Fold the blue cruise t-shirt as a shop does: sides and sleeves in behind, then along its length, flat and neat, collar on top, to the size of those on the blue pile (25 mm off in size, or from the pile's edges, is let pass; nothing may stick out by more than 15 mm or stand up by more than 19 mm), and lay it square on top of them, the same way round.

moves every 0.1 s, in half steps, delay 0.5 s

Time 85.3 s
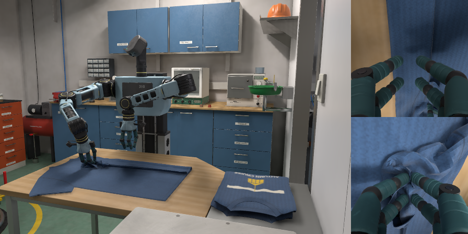C509 R387618611513591540509459591000t518493632i519509632m481508632r481491632e347546655 L435599617501600499469500405017t519517631i519483631m481484631r481517631e508520604

L424522537
L429528533
L435534528
L443540524
L452544520
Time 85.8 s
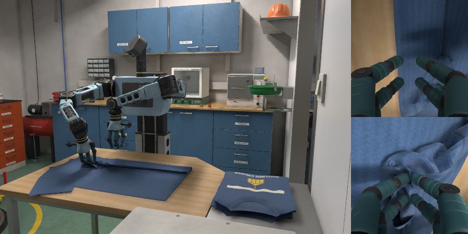C509 R387618611513591540509459591000t518493632i519509632m481508632r481491632e347546655 L417601626501600500469500405017t519517631i519483631m481484631r481517631e488522605

L458546515
L466546512
L473540508
L484528505
hold
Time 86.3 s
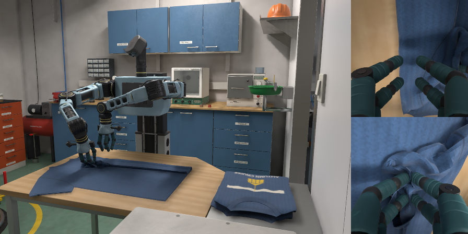C509 R387618611513591540509459591000t518493632i519509632m481508632r481492632e347546655 L403608633501600500469500405017t519517631i519483631m481484631r481517631e472528609

hold
hold
hold
hold
hold
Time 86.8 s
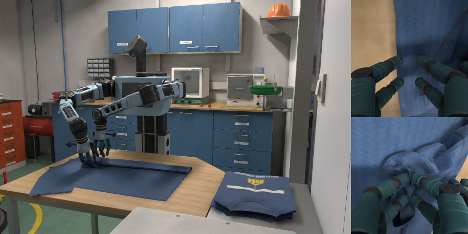C509 R387618611513591540509459591000t518493632i519509632m481508632r481491632e347546655 L396616635501600500469500405017t519517631i519483631m481484631r481517631e465534613

R503498500 L504500502
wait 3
L503506500
L502514499
L502524496
L502528496
L502528496
L502524499
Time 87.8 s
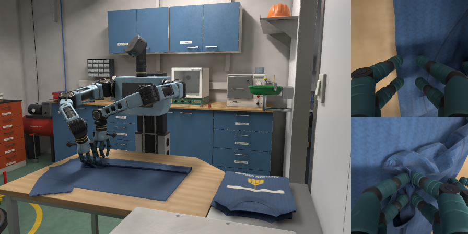C509 R387618611513591540509459591000t518493632i519509632m481508632r481492632e347546655 L397617635500600500469500405017t519517631i519483631m481484631r481517631e464534613

L502516499
hold
hold
R503500500
Li500501500
